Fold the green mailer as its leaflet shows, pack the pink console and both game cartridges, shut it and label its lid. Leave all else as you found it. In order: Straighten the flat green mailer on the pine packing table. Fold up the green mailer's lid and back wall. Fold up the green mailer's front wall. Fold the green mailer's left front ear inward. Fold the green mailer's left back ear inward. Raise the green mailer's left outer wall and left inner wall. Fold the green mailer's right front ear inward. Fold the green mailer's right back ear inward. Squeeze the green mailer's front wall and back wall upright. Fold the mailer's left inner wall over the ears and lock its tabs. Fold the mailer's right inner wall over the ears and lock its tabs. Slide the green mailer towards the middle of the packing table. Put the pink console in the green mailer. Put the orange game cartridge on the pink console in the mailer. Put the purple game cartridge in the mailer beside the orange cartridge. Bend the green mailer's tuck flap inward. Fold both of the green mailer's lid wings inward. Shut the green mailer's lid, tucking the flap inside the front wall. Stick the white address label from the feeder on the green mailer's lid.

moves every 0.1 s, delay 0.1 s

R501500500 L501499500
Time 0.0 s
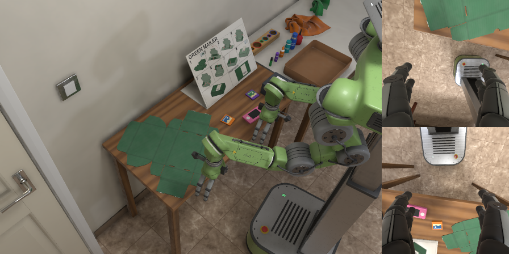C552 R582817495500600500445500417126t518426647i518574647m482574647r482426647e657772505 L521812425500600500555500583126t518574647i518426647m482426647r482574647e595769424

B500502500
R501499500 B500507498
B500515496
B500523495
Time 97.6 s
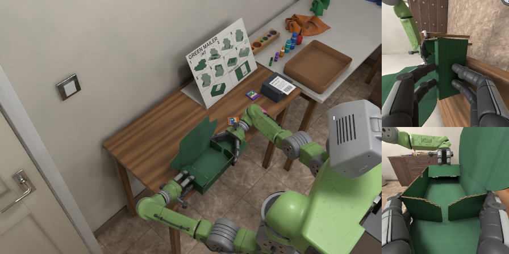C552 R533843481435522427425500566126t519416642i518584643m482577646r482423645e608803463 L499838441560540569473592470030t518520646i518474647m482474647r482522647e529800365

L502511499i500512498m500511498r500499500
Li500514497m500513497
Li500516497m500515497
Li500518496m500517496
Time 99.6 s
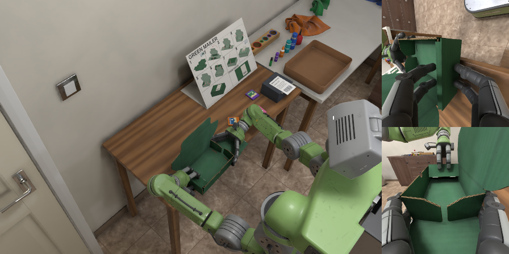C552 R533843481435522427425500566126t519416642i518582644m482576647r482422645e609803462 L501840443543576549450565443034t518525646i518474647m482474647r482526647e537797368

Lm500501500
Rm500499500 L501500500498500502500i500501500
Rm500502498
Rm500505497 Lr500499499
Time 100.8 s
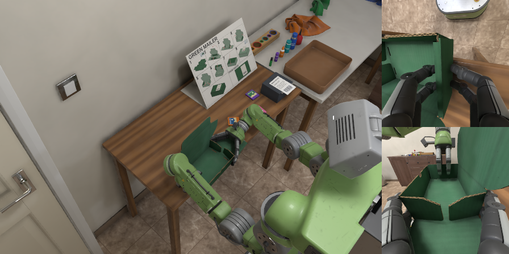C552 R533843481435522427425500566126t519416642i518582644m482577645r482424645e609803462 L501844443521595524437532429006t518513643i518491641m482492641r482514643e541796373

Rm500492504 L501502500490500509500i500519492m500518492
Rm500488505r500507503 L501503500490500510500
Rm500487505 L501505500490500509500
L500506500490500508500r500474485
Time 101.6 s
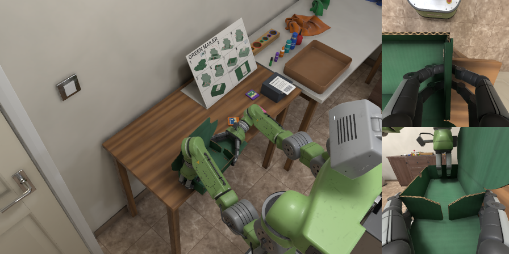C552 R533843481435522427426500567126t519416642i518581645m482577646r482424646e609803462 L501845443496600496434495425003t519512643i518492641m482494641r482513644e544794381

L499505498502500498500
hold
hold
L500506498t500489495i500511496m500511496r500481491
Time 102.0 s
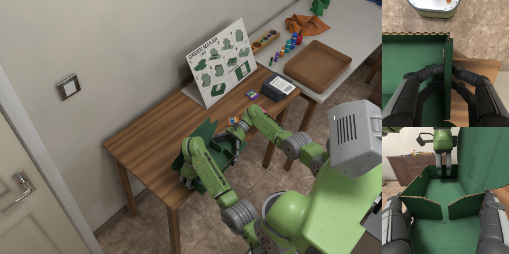C552 R533843481435522428426500567126t519416642i518581645m482576646r482424645e609803462 L501845443497600497434496425003t519512643i518492641m482493641r482513644e543794380

L500507498t500497499i500503499m500503499r500495498
Lt500501500i500499500m500499500r500501500
Lt500501500i500499500m500499500r500501500
Lt500502500i500499500m500499500r500502500
hold
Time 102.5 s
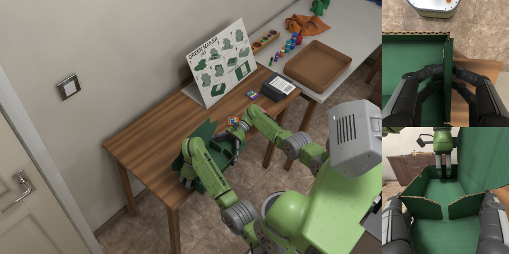C552 R533843481435522427426500567126t519416642i518581645m482576646r482424645e609803462 L501846443497600497434496425007t519513644i518490641m482491641r482514644e544794380

hold
R501499498
hold
hold
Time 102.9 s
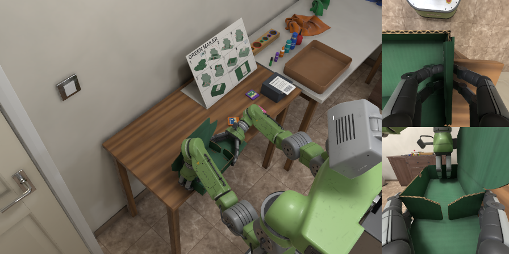C552 R533843480435522427425500567126t519416642i518580645m482576646r482424645e609803462 L501847443497600497434496425009t519515644i518489642m482491642r482516644e544795380

L500501499501500499500t500502500i500499500m500498500r500501500
Lt500510502i500488503m500486503r500510501
L500501499501500499500t500511502i500483504m500481504r500513501
Rm500499500 Lt500509502i500481504m500484504r500510501
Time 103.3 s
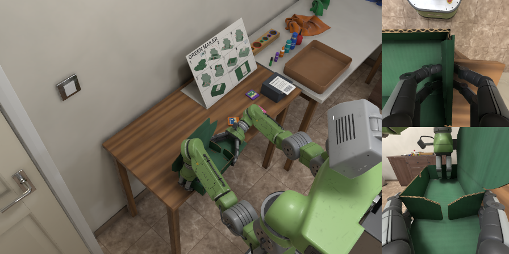C552 R533843480435522427425500567126t519416642i518580645m482576647r482423645e609803462 L501847443498600498434497425021t519520645i518483643m482484643r482520645e544795380

Rm500501499 Lt500505501i500484503m500492502r500505501
Rm500503498 Li500489502
Rm500501499 Lm500500501
Ri500497501m500498500r500506502 Li500496501
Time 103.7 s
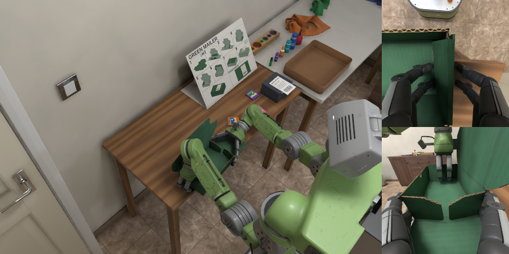C552 R533843480435522427425500566126t519416642i518581645m482579645r482425646e609803462 L501847443499600499434498425044t519527646i518467647m482472646r482528646e543795380

Ri500496502m500494502 L501500499501500501500i500498501
L503497500505500505500i500499500
L505492502510500510500i500501500
Rm500495503 L507489502512500512500i500503500
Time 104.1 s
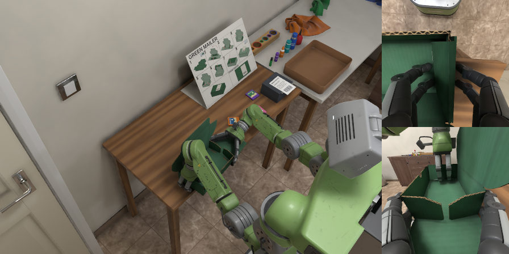C552 R533843481435522427425500566126t519416642i518580645m482577645r482425646e608803462 L501846443494600503434499425046t519527646i518465647m482471647r482528646e545796378

Rm500494503r500507502 L507488502513500512500i500505499
L505489501512500513500i500505499
Rm500491504 L503490500512501513500i500506499
Rm500490504 L502490500512501513500i500506500
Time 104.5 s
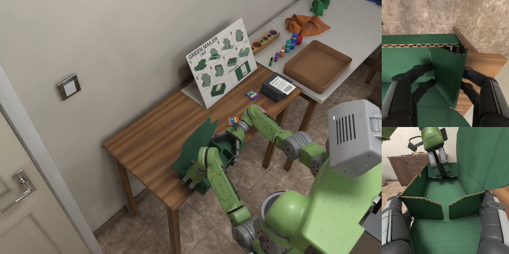C552 R533843480435522427425500566126t519416642i518580645m482577646r482425646e609803462 L503841445475595521434499425043t519528646i518468647m482472647r482530647e553802368

Rm500489505 L503490499512500513500r500498500
L503490499512500513500i500505500r500497500
L503491498512500513500i500504499
L502492498512500513500r500496500
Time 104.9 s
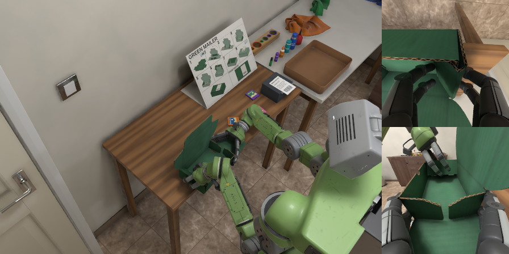C552 R533843481435522427425500567126t519416641i518580645m482576647r482425645e609803462 L503837445459583537434500425040t519529647i518473647m482472647r482530647e560808357

L502492498512500513500
L502492498512500514500t499499500r500496499
L503492498511500513500
L502495498507500508500i500501500r500496499
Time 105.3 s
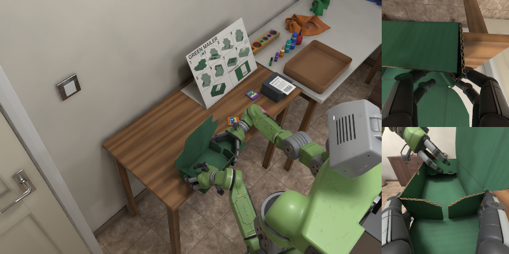C552 R533843481435522427425500567126t519416641i518580645m482575647r482424645e609803462 L504833445444567549434500425038t518528647i518474646m482472647r482529647e565812346

L501498499503500503500t500499500i500499500
Rm500503498 Lr500498500
Ri500498501m500505497 Lr500501500
Rm500505497 Li500499500r500502500
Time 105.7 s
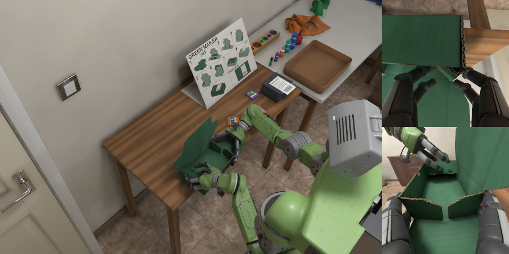C552 R533843480435522427425500566126t519416641i518580645m482576646r482424645e608803462 L504832445441562552434500425039t518529647i518473646m482472647r482525646e566813342

hold
Ri500496502m500497501r500506502 Lt500498499r500502500
Rm500495502 Li500503500m500504499r500497500
L498501499t500499499i500504500m500506499r500495500
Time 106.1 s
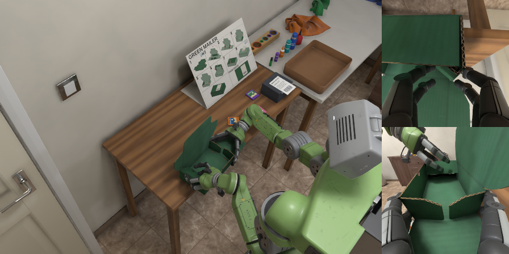C552 R533843480436522427425500566126t519416642i518581645m482578645r482425645e608803463 L504832445441562552434500425040t518529647i518473646m482472647r482528646e566813342

L496503500i500499500
L495504500t501500500m500504500r500495500
Rm500495502 L495504500m500504500r500495500
Rm500492503r500506502 L495504499t500501500m500504500
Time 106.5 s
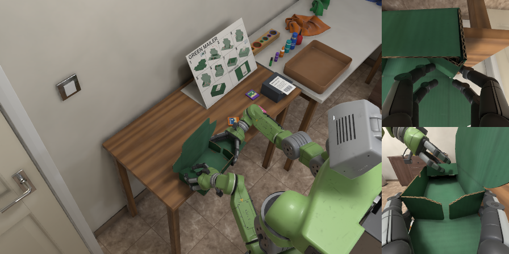C552 R533843480435522427425500566126t519416642i518580645m482577645r482426645e608803462 L502834445441562552434500425040t519529646i518472646m482478646r482522646e566813342

Rm500489504 L495503498m500504500r500496500
Rm500487505r500507502 L496501498m500504500r500496500
Ri500497501m500487505 L497500498m500504500r500501500
Ri500498501m500487505 L498500497i500500501m500504500r500501500
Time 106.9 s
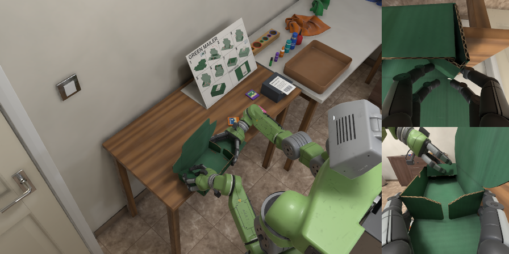C552 R533843480435522427425500567126t519416642i518579646m482575646r482425645e609803462 L500835445441562552434500425043t518530646i518471646m482483646r482517646e566813343

L498500497m500504500
L498501497m500504500
Rm500499500 L498501497i500501499m500504500
Lm500504500
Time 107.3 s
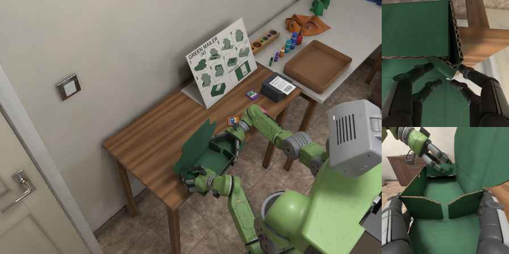C552 R533843480435522427426500567126t519416642i518579646m482575647r482425645e609803462 L499835444441562552434500425045t518530646i518469647m482487646r482518646e566813342

Rm500500499 L499499498i500502499m500504500
Ri500497501m500498500 Li500501499m500504500
Rm500495501r500506502 Li500501500m500504500
Rm500493503 Lm500504500
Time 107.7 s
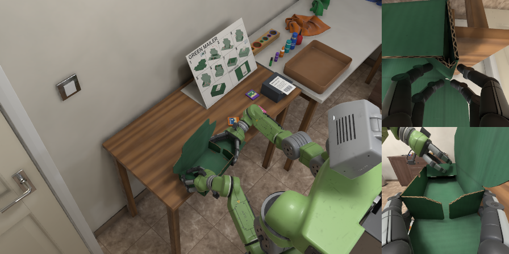C552 R533843480435522427425500566126t519416642i518579646m482577645r482426645e608803462 L499835444441562552434500425046t518530646i518468647m482492646r482518646e566813342

Lt500499500i500502500m500501500r500499500
Lt500494499i500510498m500507496r500492497
Lr500491497
Lt500495499m500506497
